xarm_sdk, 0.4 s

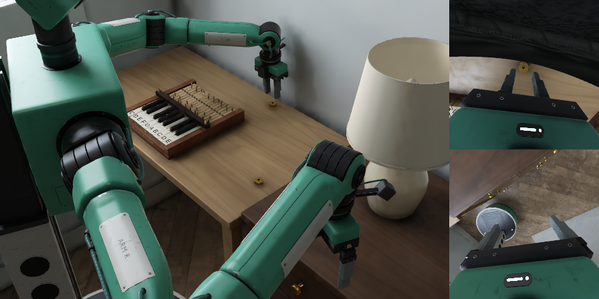R 417 -479 1058, 0 0 -100, 0 -100 0, 110. L 686 394 838, 5 1 -100, 34 -94 1, 37. Base. Camera 61 -1060 1824, 23 76 -61, 94 -33 -5
right.set_servo_cartesian([416.6, -479.0, 1058.0, -180.0, 0.2, 0.0])
right.set_gripper_position(850)
left.set_servo_cartesian([686.3, 394.4, 837.9, 179.6, -2.8, 20.1])
left.set_gripper_position(285)
base.move(0.0, 0.0, 0.0)

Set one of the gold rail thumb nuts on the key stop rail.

right.set_servo_cartesian([416.4, -478.9, 1058.2, -179.9, 0.2, 0.0])
left.set_servo_cartesian([686.7, 395.5, 827.4, 179.6, -2.9, 20.1])
